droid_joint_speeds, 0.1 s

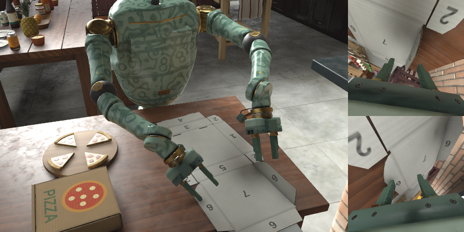R joints 77 17 -66 45 93 -43 36, 768 -118 36, 58 48 -66, 0 81 59, 56. L joints 97 14 -101 52 89 -50 65, 763 102 80, 58 -18 -80, -1 97 -23, 57. Torso joints 242. Base. Camera 1359 -466 718, -78 33 -53, 41 91 -3

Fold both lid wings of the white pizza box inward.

[0.00, 0.00, 0.00, -0.01, 0.00, 0.00, 0.00, 0.48, -0.02, -0.02, 0.01, -0.06, 0.01, 0.01, -0.05, 0.48, 0.000, 0.000, 0.000, 0.00]
